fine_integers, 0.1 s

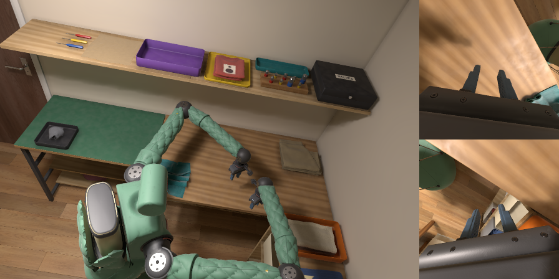R 691 -58 131, -3 -3 -100, 96 28 -3, 38. L 664 159 132, -4 -2 -100, -99 -13 4, 37. Base. Camera -58 -634 1547, 35 59 -73, 92 -37 15
69075,-5825,13146,-18842,-25082,620,3836,66386,15924,13164,23355,-20432,-306,3670,0,0,0

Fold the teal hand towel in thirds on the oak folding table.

65647,-3451,12878,-19574,-24253,622,3836,64349,19287,12855,22510,-21392,-504,3614,1,-4,-3
